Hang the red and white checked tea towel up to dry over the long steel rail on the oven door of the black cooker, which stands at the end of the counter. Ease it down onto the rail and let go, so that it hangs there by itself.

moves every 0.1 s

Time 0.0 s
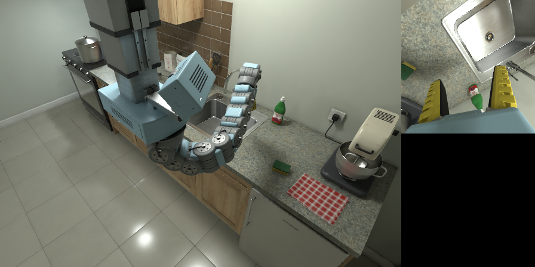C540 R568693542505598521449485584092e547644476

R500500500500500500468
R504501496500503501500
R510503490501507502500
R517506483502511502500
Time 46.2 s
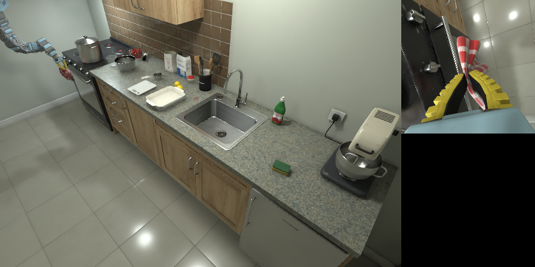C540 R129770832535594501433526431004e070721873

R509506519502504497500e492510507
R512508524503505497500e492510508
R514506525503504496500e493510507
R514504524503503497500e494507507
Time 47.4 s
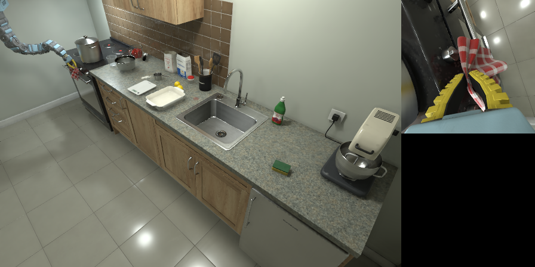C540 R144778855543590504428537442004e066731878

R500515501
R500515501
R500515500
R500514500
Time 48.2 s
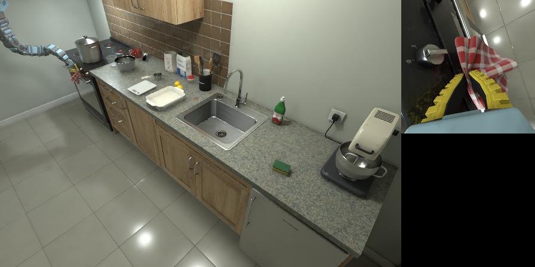C540 R144791855543590504428537442004e064738876

hold
hold
hold
hold
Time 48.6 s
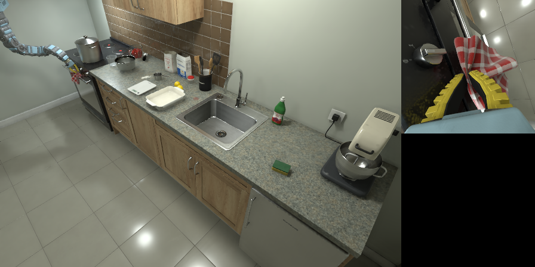C540 R144791855543590504428537442004e064738875

hold
hold
hold
hold
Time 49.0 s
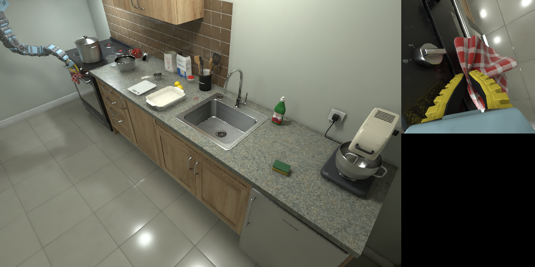C540 R144791855543590504428537442004e064738875

hold
hold
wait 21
R500499500500500500532
R499499499
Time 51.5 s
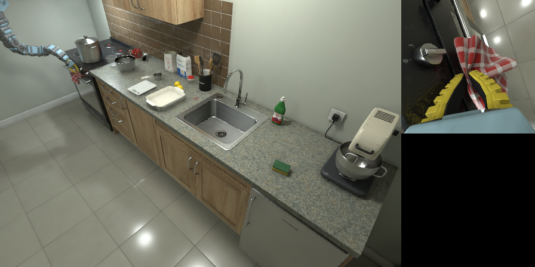C540 R144791855543590504428537442008e064738876

R499499498
R499499499
hold
R499499500
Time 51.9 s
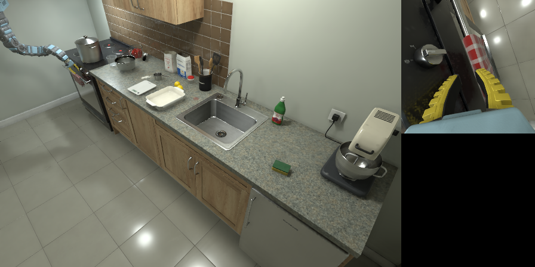C540 R144791855543590504428537442033e063738875

R497494499
R496487499
R495483498
R494481494
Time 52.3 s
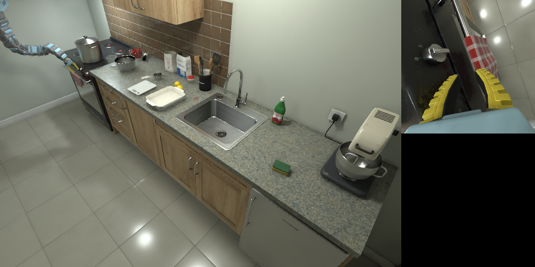C540 R142786854544590504428538442033e063736877

R490480486499498501500
R488479479498497502500
R486478471497496503500e509484494
R485479467497495504500e513475496
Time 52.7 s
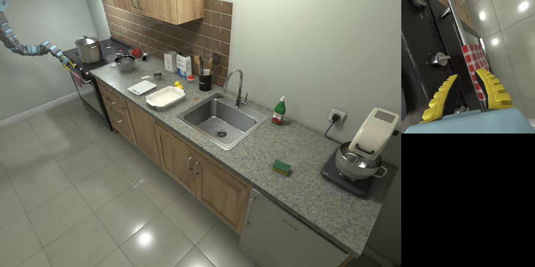C540 R136777845542591503430535438033e064732875

R484480465497495504500e515474494
R484483466497495504500e515481490
R487486473498497504500e513486490
R491490481498498503500e511487494
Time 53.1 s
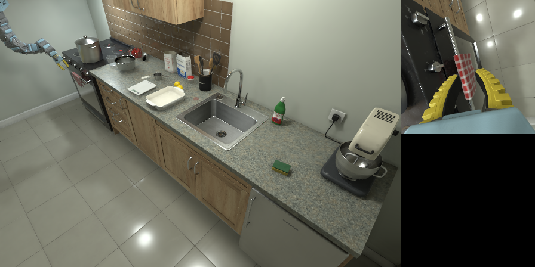C540 R130769832538593503433530432033e069723871

R496495490e507491498
hold
hold
hold
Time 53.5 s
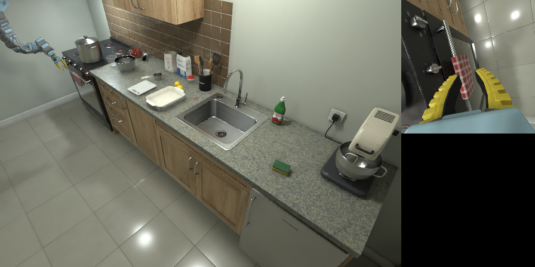C540 R129768829536593502433528431033e070721871

hold
hold
hold
hold
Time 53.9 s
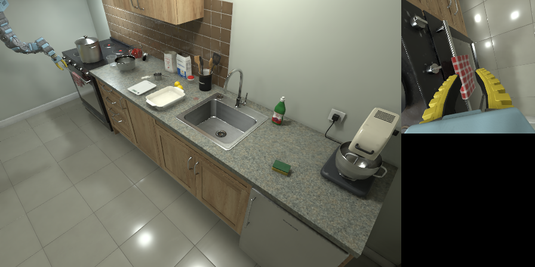C540 R129768829536593502433528431033e071721871

hold
hold
hold
hold
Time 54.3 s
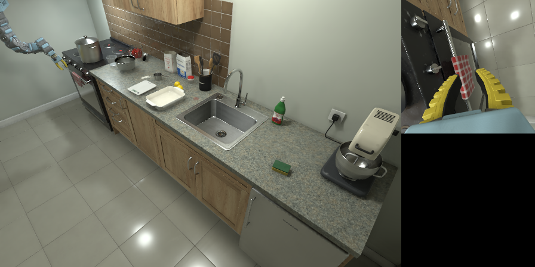C540 R129768829536593502433528431033e071721871

hold
hold
hold
hold
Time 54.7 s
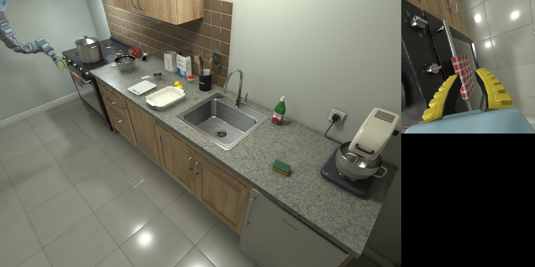C540 R129768829536593502433528431033e071721871

hold
hold
hold
hold
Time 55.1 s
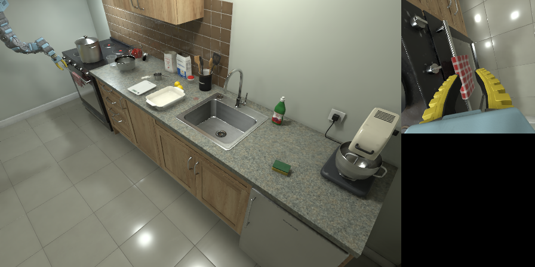C540 R129768829536593502433528431033e071721871

done
